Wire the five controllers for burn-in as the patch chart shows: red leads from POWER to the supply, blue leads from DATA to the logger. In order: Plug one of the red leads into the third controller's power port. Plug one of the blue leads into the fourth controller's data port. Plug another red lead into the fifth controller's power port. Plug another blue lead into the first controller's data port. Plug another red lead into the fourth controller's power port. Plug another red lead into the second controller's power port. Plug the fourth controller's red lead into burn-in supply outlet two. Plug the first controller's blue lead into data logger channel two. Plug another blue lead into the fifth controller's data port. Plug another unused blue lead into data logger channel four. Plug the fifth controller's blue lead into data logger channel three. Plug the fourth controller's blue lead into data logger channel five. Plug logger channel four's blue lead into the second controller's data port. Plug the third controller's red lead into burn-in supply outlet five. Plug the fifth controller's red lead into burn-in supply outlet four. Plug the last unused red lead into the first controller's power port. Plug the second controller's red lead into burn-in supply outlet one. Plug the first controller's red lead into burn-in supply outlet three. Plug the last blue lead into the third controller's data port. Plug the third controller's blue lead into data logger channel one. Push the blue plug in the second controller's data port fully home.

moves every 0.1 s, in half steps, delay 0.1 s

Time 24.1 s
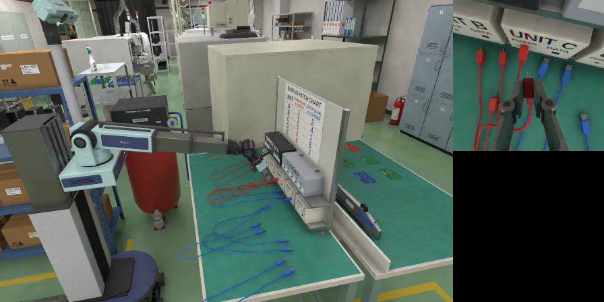C526 R547691555545586523544501410014e497638542

R530500343498526501500
R530500343500524500500
R533504344499524498500
R537516348499522498500
R543530356498520501500
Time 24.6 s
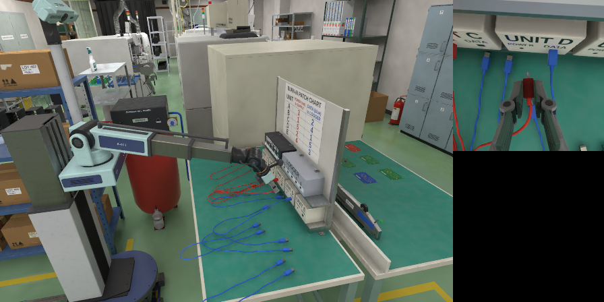C526 R554691525548587515528501404014e502638520

R549544381498514501500
R549552409
R535542443
hold
R507510488500502500500
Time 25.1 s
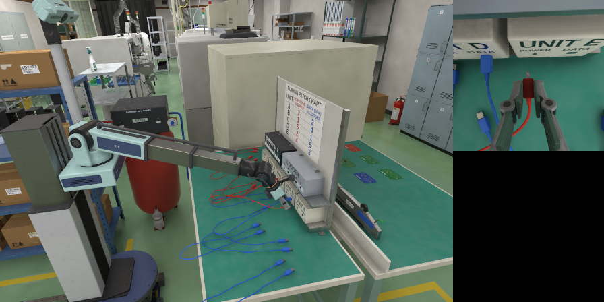C526 R562698503549587510520500402014e511645503

hold
hold
hold
R515500504498498496500
R528500507497496495500
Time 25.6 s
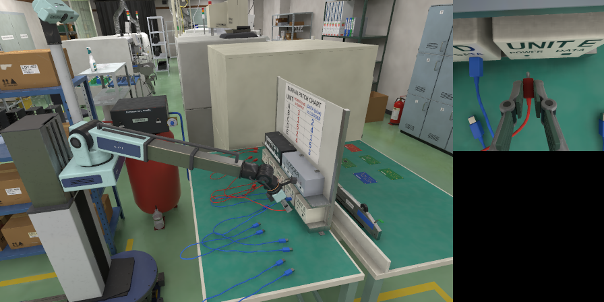C526 R563699502549587509519500402014e512646502

R537500508
R539500508
R537498507
R531498505
R529500506
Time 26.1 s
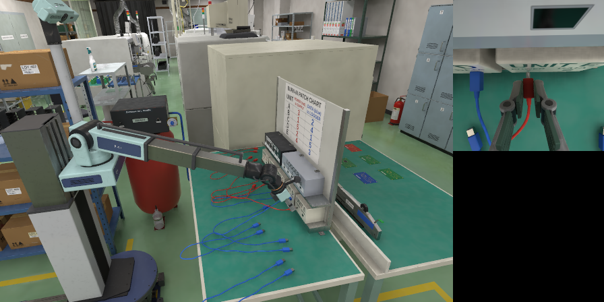C526 R569699503550586509520499402014e516646503

R529502506501500497500
R527502505
R521502503
R507502501
R500502500
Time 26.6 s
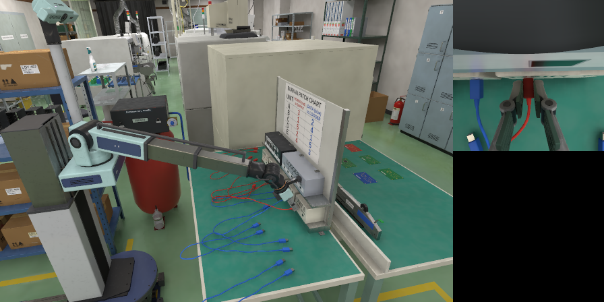C526 R571699503550586509520499402014e519646503

R497502499
hold
hold
R498502501500500500510
hold
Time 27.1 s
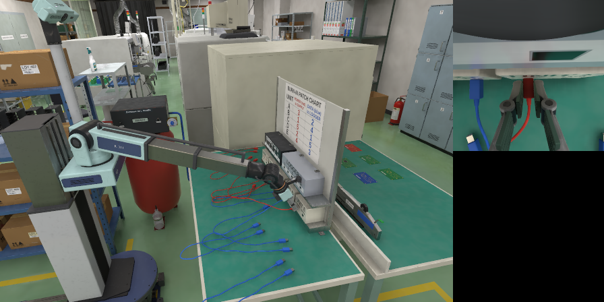C526 R571699503551585509520499402014e518647503

hold
hold
hold
R500498500
R492486502
R475462503
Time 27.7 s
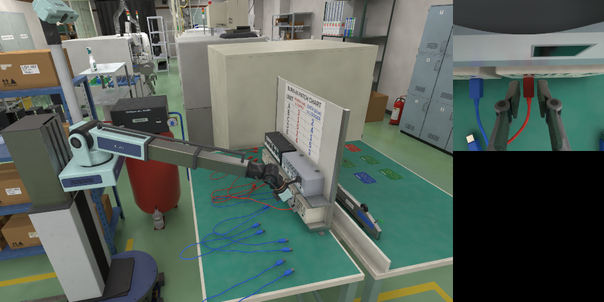C526 R571699503551586509520499402024e518647503

R458452527500502500500
R446460562501504502500
R442478600501506502500
R442494624501508502500
R442502633501508502500
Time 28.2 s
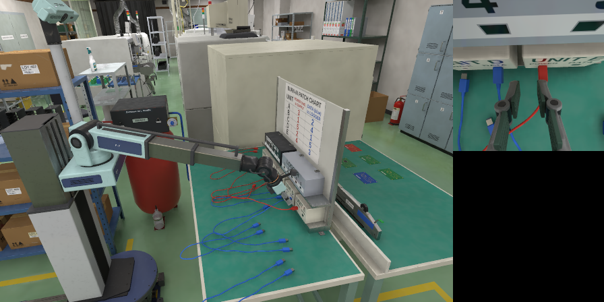C526 R564693510551586509519499402024e511641510

R442506637501508502500
R447506628501508502500
R452504612
R465504584501504502500
R478502551
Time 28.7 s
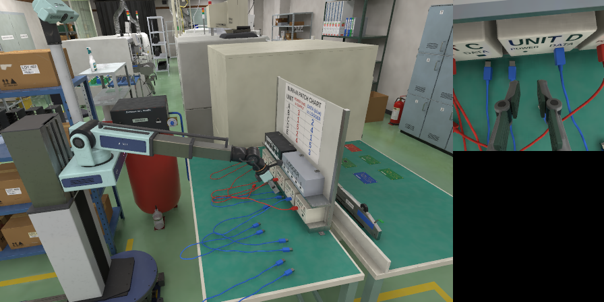C526 R553694535550586506513499401024e500641533

R490502525
hold
hold
hold
hold
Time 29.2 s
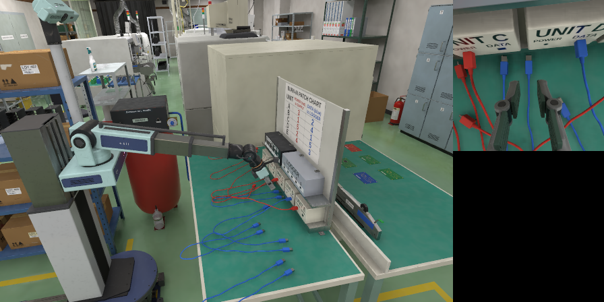C526 R550694541550587506513500401024e497641538

R514524502500502500500
R526546503500504500500
R540570505500506500500
R545578505500506500500
R542574504
R536564505
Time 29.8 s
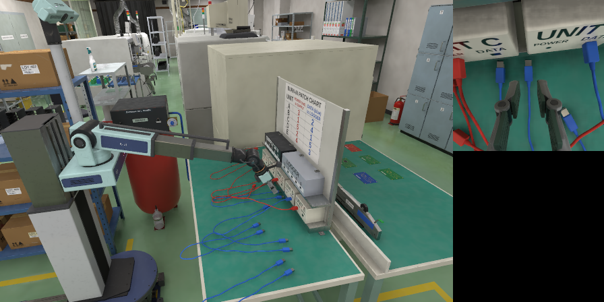C526 R555702542550587505510500401024e502648539

R526544503
R514528502
R507514501
hold
hold
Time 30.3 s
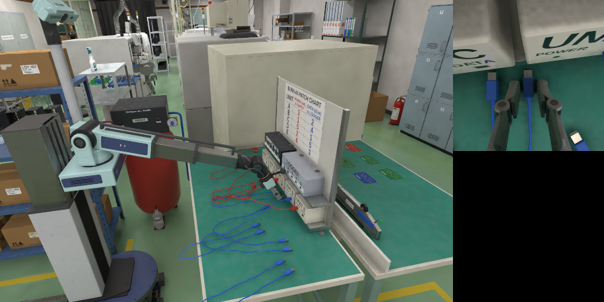C526 R560711543550587505509500400024e507656540

R500500500500500500476
hold
hold
hold
hold
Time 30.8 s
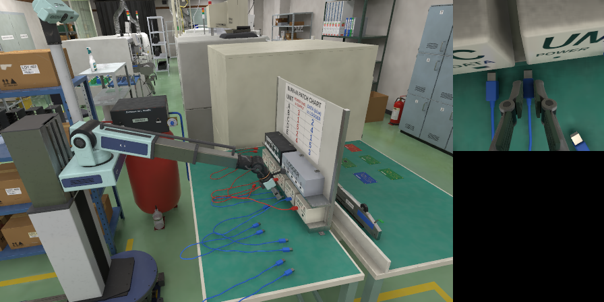C526 R560711543550587505509500400014e507656540

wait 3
R486470503
R470438508
R451410531500498500500
R437402558
R435412590500496500500
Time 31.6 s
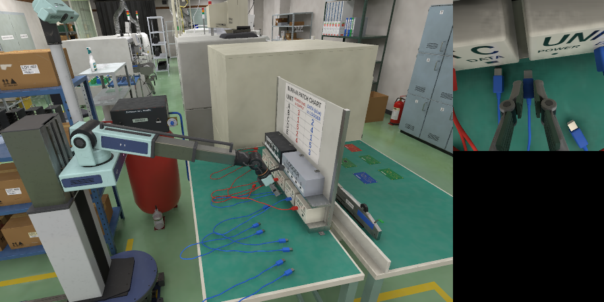C526 R555702545550587505510500400014e501647543

R439430612500494500500
R449452632500494500500
R461476644500494500500
R470496653500494500500
R478510655500494500500
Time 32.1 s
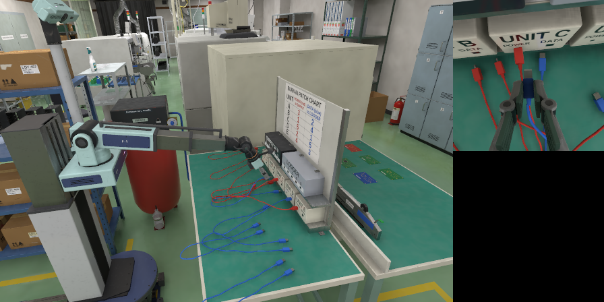C526 R545691567550587506513500401014e492639563

R484520655502494499500
R489528655
R491534656503494501500
R492536653
R494532639
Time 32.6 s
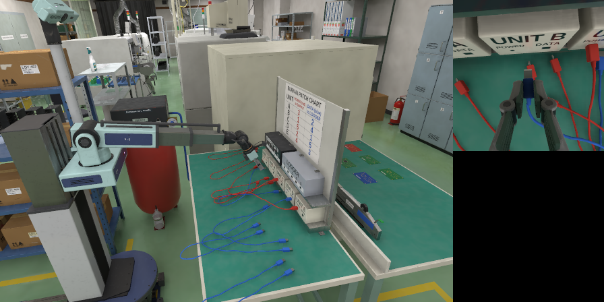C526 R542695594550586508516500401014e490642583

R495526618500496500500
R497518580
hold
hold
hold
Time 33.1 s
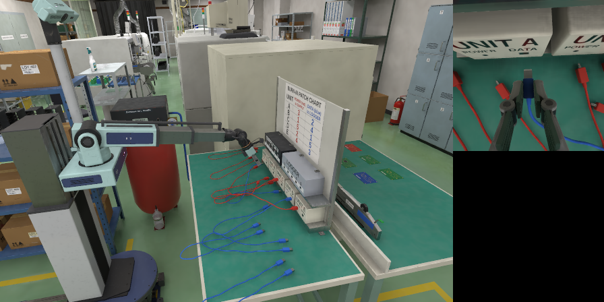C526 R541700615549587509518500402014e490646601

hold
hold
hold
R514496502501498497500
R527494505500494496500
R537494507
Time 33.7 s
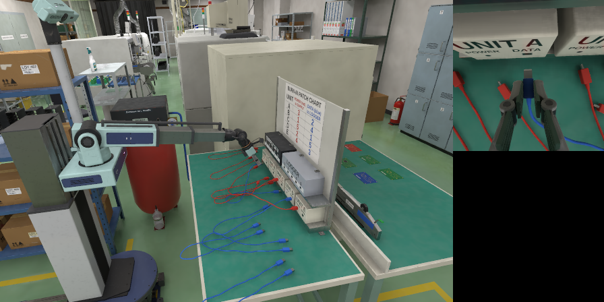C526 R542700616550586510519500402014e490646601

R539496508
R539498508
R539498508
R534498506
R532500507
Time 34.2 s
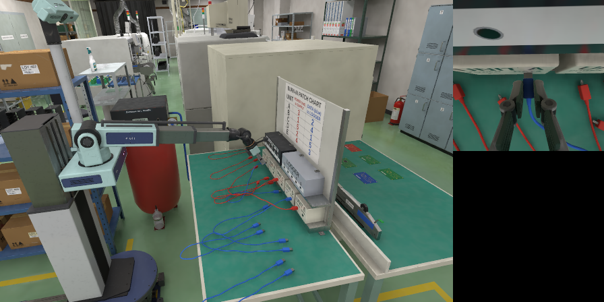C526 R548699617550586511521500402014e496646602

hold
hold
R508500503
R498502501
hold
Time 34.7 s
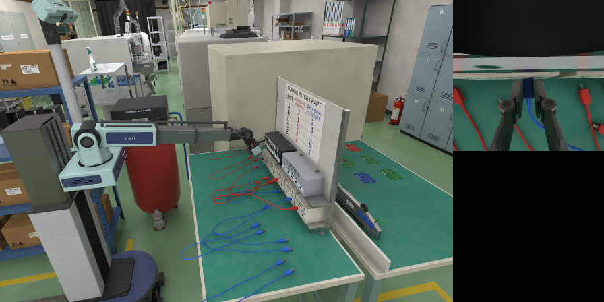C526 R550699617549586510521500402014e499646603

R498500501
R498500501
hold
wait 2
R498500501500500500510
hold
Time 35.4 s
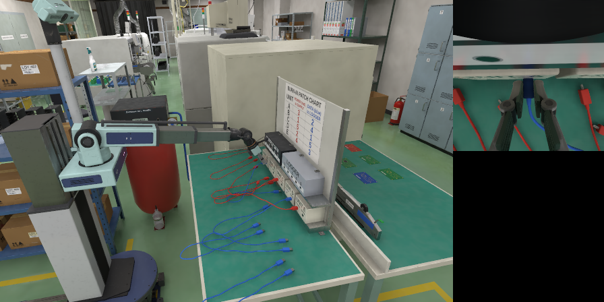C526 R550699617551586510521500402014e498646603

hold
hold
R498496496
R485476492500498500500
R471456476500496500500
R463456442501490502500
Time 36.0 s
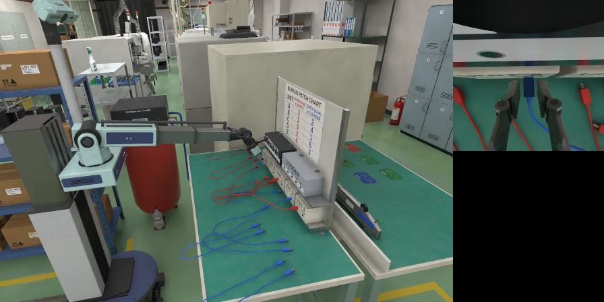C526 R548698617551586511521500402024e496644602

R465470406501482502500
R472490378499476503500
R477500367499472503500
R480506376499474503500
R482506395501478502500
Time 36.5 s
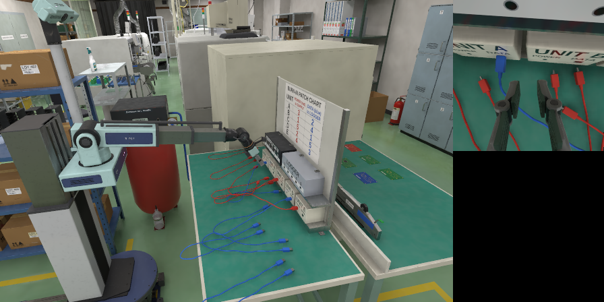C526 R543693600548586516532500405024e492640585

R488506430500486500500
hold
hold
hold
hold
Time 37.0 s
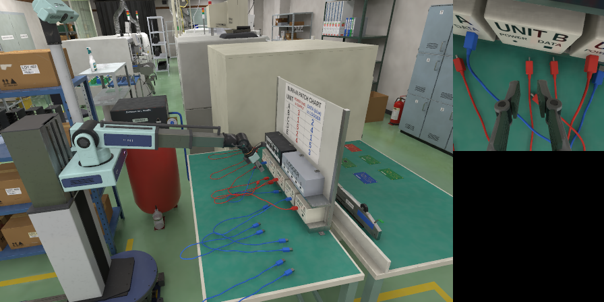C526 R541694586546586521541500409024e490641570

hold
R512522505
R525546510500502500500
R536570514500504500500
R542578517500506500500
R539574516
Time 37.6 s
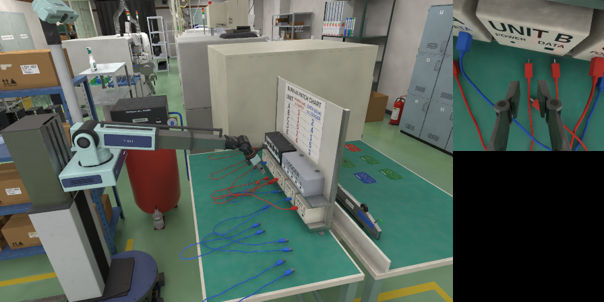C526 R544701588546586520540500408024e495648572

R533564513
R524544508
R513528505
hold
R503506501
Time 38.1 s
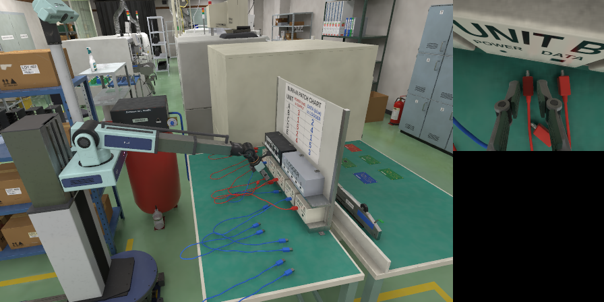C526 R550711590546586519538500408024e499656574

hold
R502500499500500500476
hold
hold
R500500500
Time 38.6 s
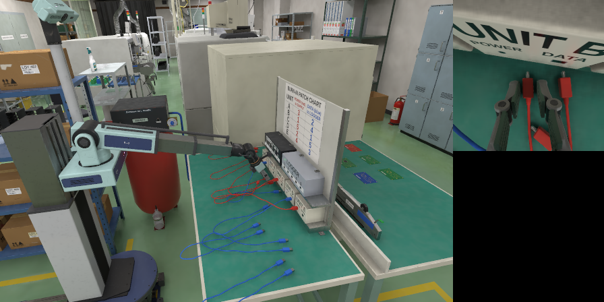C526 R550711590547586519538500408019e500656575

hold
hold
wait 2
R488472495500502500500
R478444482
R466416459500506500500
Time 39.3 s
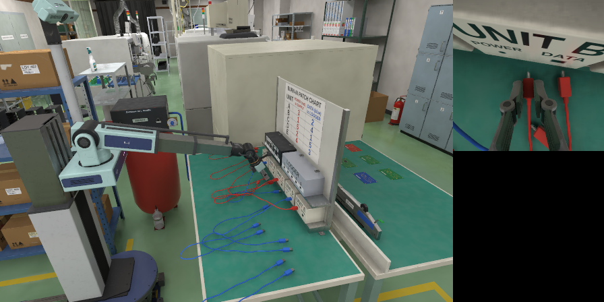C526 R549708589547586519538500407014e498654574

R465406433500508500500
R470412408500512500500
R483424388500514500500
R498448372500514500500
R514472364500514500500
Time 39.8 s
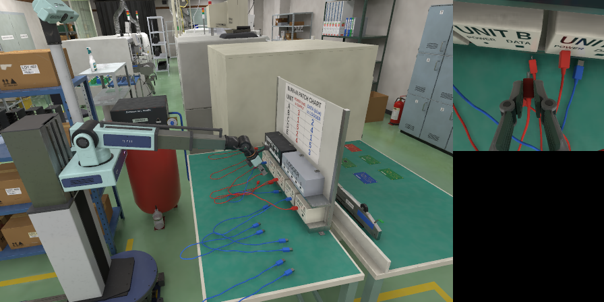C526 R544693575548586516532500405014e493642564

R527496360498514501500
R538510359498514501500
R546526362498514501500
R550536371500514500500
R549542387500512500500
